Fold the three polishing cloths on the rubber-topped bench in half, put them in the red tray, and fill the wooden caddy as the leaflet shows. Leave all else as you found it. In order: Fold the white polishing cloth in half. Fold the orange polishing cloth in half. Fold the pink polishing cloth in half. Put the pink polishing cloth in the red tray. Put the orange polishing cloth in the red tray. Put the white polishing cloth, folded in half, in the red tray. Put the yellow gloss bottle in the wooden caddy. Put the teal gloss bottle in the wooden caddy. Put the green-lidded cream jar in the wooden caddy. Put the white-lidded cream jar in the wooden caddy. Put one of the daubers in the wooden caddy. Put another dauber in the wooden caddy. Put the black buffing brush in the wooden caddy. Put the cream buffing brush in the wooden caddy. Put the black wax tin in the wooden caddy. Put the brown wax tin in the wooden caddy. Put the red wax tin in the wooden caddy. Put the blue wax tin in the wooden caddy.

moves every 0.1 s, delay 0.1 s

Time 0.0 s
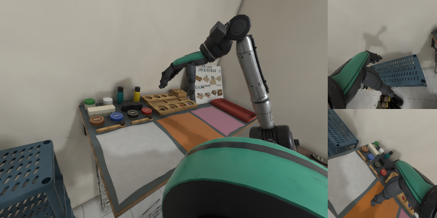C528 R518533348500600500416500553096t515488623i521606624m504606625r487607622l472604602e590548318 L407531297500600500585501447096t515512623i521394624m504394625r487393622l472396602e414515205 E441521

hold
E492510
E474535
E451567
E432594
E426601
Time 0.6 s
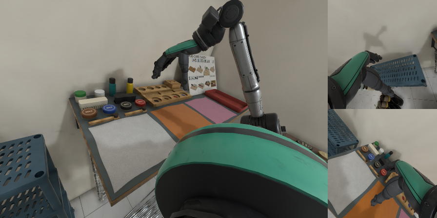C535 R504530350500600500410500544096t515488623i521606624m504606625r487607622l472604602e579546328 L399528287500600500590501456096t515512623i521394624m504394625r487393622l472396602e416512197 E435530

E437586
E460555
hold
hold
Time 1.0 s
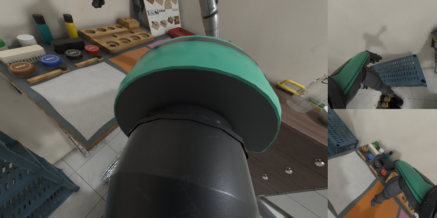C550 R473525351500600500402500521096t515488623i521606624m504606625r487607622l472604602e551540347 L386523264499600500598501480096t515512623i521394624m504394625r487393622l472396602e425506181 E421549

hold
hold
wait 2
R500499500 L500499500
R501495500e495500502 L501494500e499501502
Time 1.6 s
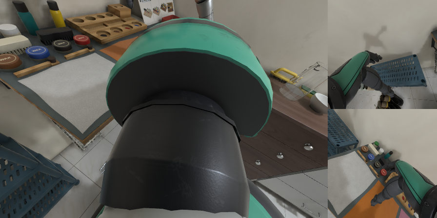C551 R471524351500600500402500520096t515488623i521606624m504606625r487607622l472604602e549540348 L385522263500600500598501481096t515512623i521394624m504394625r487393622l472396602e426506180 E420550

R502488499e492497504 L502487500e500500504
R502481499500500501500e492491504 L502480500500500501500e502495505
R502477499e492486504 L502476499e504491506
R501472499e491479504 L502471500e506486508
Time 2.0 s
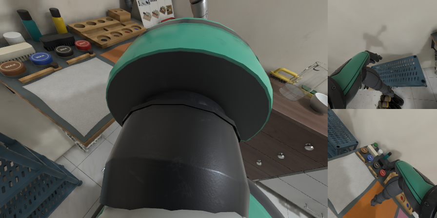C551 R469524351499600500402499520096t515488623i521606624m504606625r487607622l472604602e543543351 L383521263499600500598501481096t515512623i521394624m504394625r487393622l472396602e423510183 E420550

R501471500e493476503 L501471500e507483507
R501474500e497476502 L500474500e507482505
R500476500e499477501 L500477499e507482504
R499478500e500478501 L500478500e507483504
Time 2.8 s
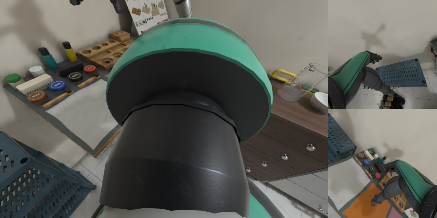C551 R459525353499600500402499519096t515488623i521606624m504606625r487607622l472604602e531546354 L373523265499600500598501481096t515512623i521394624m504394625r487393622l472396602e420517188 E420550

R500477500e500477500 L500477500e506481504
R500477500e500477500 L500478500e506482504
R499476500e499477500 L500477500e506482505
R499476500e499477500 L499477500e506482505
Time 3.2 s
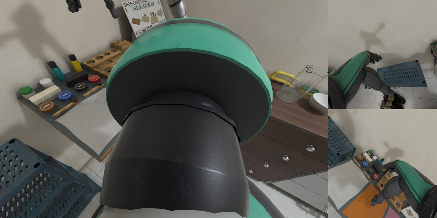C551 R455526354499600500402499519096t515488623i521606624m504606625r487607622l472604602e527546355 L370524265499600500598501481096t515512623i521394624m504394625r487393622l472396602e418519191 E420550

R499477500e498477500 L499478500e505483506
R499479500e498480500 L499480500e505484505
R499484500e498484499 L499484500e504488505
R500490500e496491499 L499491500e503495505
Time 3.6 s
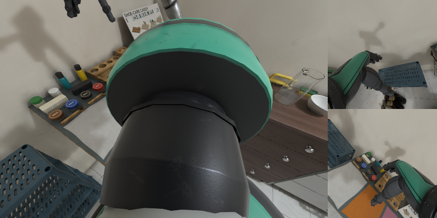C551 R451527354499600500402499519096t515488623i521606624m504606625r487607622l472604602e523548355 L366525266499600500598501482096t515512623i521394624m504394625r487393622l472396602e417523194 E420550

R500496500501500499500e495498499 Le500502505
hold
R499499500500500500500
hold
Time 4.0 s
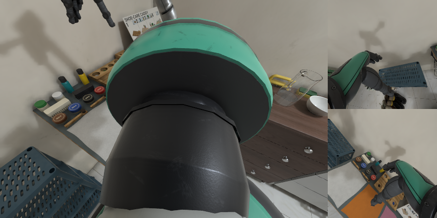C551 R451529355500600500402500519096t515488623i521606624m504606625r487607622l472604602e521550355 L365528266499600500598501482096t515512623i521394624m504394625r487393622l472396602e417526195 E420550

hold
hold
B499499499
L500499500 B498495497
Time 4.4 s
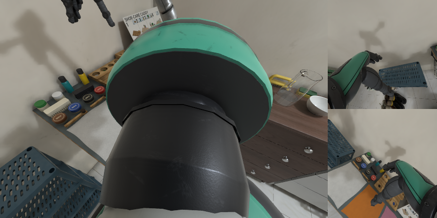C551 R451529355500600500402500519096t515488623i521606624m504606625r487607622l472604602e521550355 L365527266499600500598501482096t515512623i521394624m504394625r487393622l472396602e417526195 E420550

B497490494
B495484491
B492479488
L502499503500500500500 B490474485
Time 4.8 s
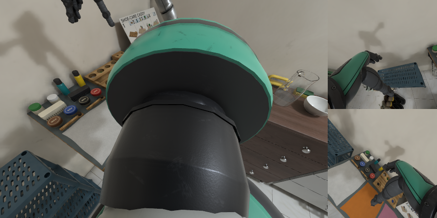C550 R451529355500600500402500519096t515488623i521606624m504606625r487607622l472604602e520550355 L365527266499600500598501482096t515512623i521394624m504394625r487393622l472396602e417526194 E420550

B489470482
B488466479
B486463477
B485460476
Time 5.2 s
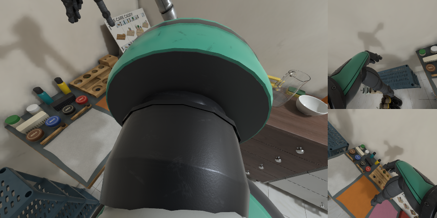C551 R451529355500600500402500519096t515488623i521606624m504606625r487607622l472604602e521550356 L365527266499600500598501482096t515512623i521394624m504394625r487393622l472396602e417526195 E420550

B484457474
B483454473
B482453472
B482452471
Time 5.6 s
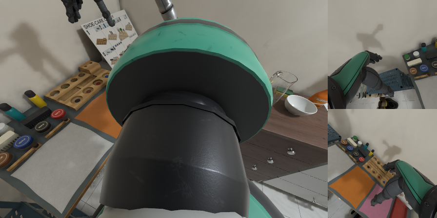C551 R451529355500600500402500519096t515488623i521606624m504606625r487607622l472604602e521550355 L365527266499600500598501482096t515512623i521394624m504394625r487393622l472396602e417526195 E420550

B482452471
B482452471
B482453472
B483455473
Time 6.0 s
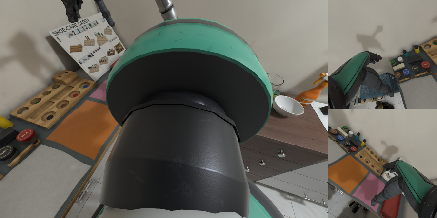C551 R451529355500600500402500519096t515488623i521606624m504606625r487607622l472604602e521550355 L365527266499600500598501482096t515512623i521394624m504394625r487393622l472396602e417526195 E420550

B484457475
L500499499 B485460476
B486463478
B488467480
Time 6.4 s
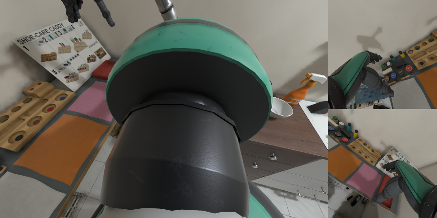C551 R451529355500600500402500519096t515488623i521606624m504606625r487607622l472604602e521550355 L365527266499600500598501482096t515512623i521394624m504394625r487393622l472396602e417526195 E420550

B490471482
B491476485
B493481489
B495486492
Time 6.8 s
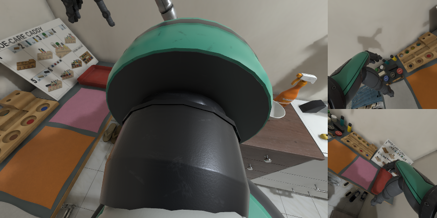C551 R451529354500600500402500519096t515488623i521606624m504606625r487607622l472604602e521550355 L365527266499600500598501482096t515512623i521394624m504394625r487393622l472396602e417526194 E420550

B497491494
hold
hold
hold
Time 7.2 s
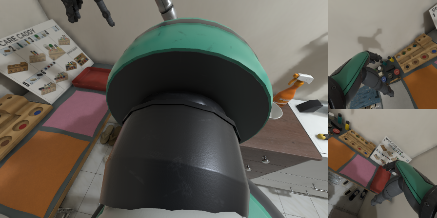C551 R451529355500600500402500519096t515488623i521606624m504606625r487607622l472604602e521550355 L365527266499600500598501482096t515512623i521394624m504394625r487393622l472396602e417526195 E420550

hold
hold
hold
E502500
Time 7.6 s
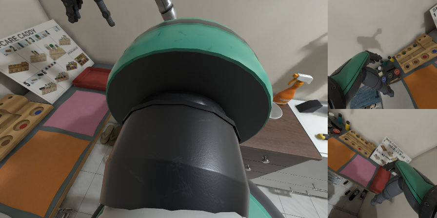C551 R451529355500600500402500519096t515488623i521606624m504606625r487607622l472604602e521550355 L365527266499600500598501482096t515512623i521394624m504394625r487393622l472396602e417526195 E420550

E518498
E545495
E580490
E613487
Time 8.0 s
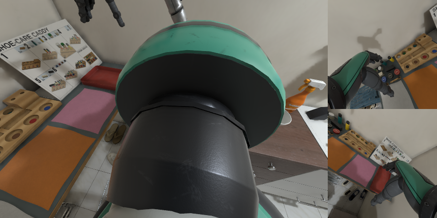C550 R468529360500600500405500532096t515488623i521606624m504606625r487607622l472604602e537550351 L371527283499600500595501469096t515512623i521394624m504394625r487393622l472396602e413526206 E428549

E639483
E654482
E656482
E645483
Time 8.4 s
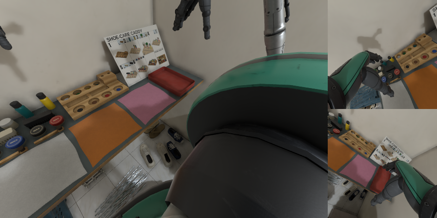C547 R544530355500600500439500579096t515488623i521606624m504606625r487607622l472604602e598551309 L422528344500600501562501421096t515512623i521394624m504394625r487393622l472396602e414527257 E461545

E622486
E589489
hold
hold
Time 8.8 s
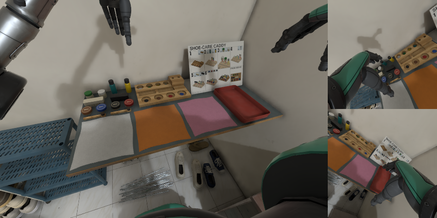C545 R593531323500600500478500597096t515488623i521606624m504606625r487607622l472604602e622552259 L478529366500600501523501403096t515512623i521394624m504394625r487393622l472396602e434528289 E486542

hold
hold
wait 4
Lr500504501
Li501500500m501500500r500524499l501512505
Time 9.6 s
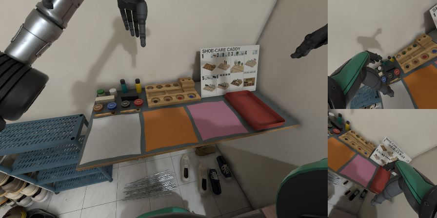C544 R596531321500600500480500598096t515488623i521606624m504606625r487607622l472604602e623552256 L482529366500600501520501402096t515512623i521394624m504394625r487393622l472396602e435528291 E488542

Li502500500m502500500r501558481l504543504
Li502500500r502560455l507563481
Lr503539449l506551456
Ll503523457
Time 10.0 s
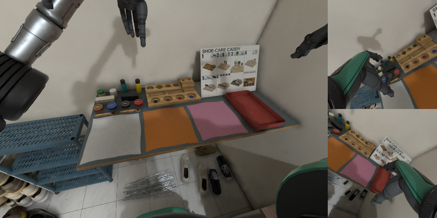C544 R596531321500600500480500598096t515488623i521606624m504606625r487607622l472604602e623552256 L482529366500600501520501402096t515512623i523394624m506394625r489457591l477451597e435528291 E488542

Li501500500r501501488l500502475
Lr500500497l500499494
Lr500499496l500499496
Rr500497501
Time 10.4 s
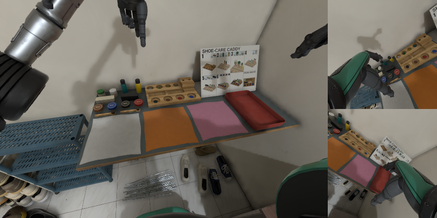C544 R596531321500600500480500598096t515488623i521606624m504606625r487607622l472604602e623552256 L482529366500600501520501402096t515512623i524395624m506394625r490461569l478462562e435528291 E488542

Ri501500500m501500500r500476499l501488505 Lr500500498l501500498
Ri502500500m502500500r501442481l505457504
Rr502440455l507437481
Ri502500500r502461450l505449456
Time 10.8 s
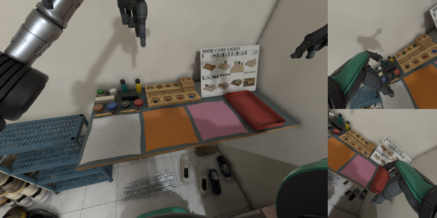C544 R596531321500600500480500598096t515488623i522605624m505606625r487563614l475576609e623552256 L482529366500600501520501402096t515512623i524395624m506394625r490460566l479461560e435528291 E488542

Rl503477458
Rr501499488
Rl500502493
R499502501t500503501i500493501m500496500r501501496l500501495 L498501499t500496501i500507501m500504500
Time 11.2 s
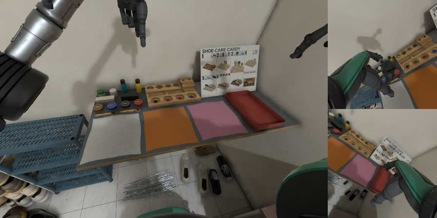C544 R596531321500600500480500598096t515488623i524605624m506606625r490539570l479538564e623552256 L482529366500600501520501402096t515512623i524395624m506394625r490460566l479461560e435528291 E488542

R496507504t500509501i500488501m500491500 L492507496t500491501i500513501m500510500e486503498
R493514508t500511501i500493500m500488500r500500497 L483514492500500499500t500489501i500507501m500512500e471506495
R489522513500500501500t500506500i500495500m500490500 L473522487t500494500i500505500m500505500e455508489
R486528516t500504500i500497500m500495500 L467528484t500495500i500502500m500505500e450510485
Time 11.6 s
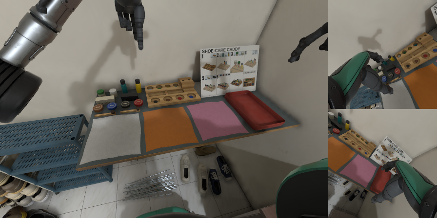C544 R594535323500600500480500598084t515497624i524595625m506596625r490540567l478539560e622555255 L477533364500600501520501402083t515502624i524405626m506404625r490460566l479461560e425530289 E488542

R485530518500500501500t500505501i500495501r500500499 L464531483499500498500t500494501i500504500r500499499e453517483
R485531518t500502500i500499500 L464531482t500498500i500499500m500501500r500499500e456522480
R486531518t500504500i500499500m500498500 L465530482499500498500i500500499m500501500
R486531518500500501500t500510500i500496500m500495500r500501498l501500498 L466530483500500499500t500501500i500501500
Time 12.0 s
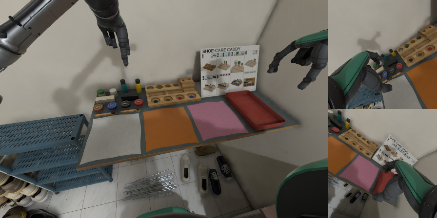C544 R588547330499600500480500598077t515501625i524592626m506593625r490540566l478539560e622558254 L463545357502600501520501402077t515498625i524407626m506407625r490460566l479461560e407538282 E488542

R486530518t499500500i500501500m501500500r500500501l501500500 L466530483500500499500i500501500
R486530518t500497500r500500501 L465531483500500499500
R486530518501500501500i500503500l500500501 L464530483499501498500
R486531518m500501500 L464530482
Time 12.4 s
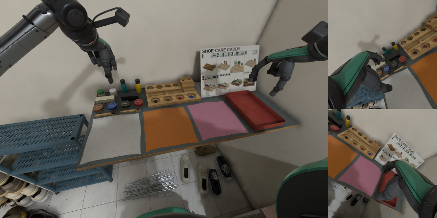C544 R583560338498600499480501598075t515503625i524592626m507592625r490540566l479539559e622559253 L450557351504600502520501402077t515499625i524408625m506407625r490459566l479461560e394547271 E488542

R486531518500500501500 L465530482499500498500
R486531518500500501500 L466530482
R486530518 L466531483500500499500
R486530518501500501500e503486505 L465530483500500499500
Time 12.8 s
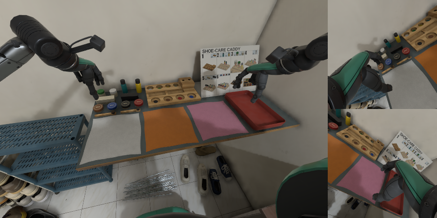C544 R577572345496600499480501598077t515501625i524593626m507593625r490540566l479539560e622557255 L436570344506600501520500402077t515499625i524408625m506407625r490459566l479461560e384552256 E488542

R486530518 L465530483500500498500
R487529517500500501500 L467528483
R490523514 L473524486500500499500
R494516510 L481516491
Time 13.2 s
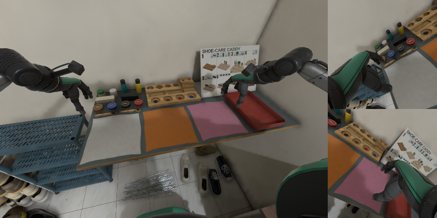C544 R572584353496600498480501598077t515501625i524593626m507593625r490540566l479539560e623548259 L422581337508600502520500402077t515499625i524408625m506407625r490459566l479461560e377553241 E488542

R497508506 L491508496
L497502499
hold
hold
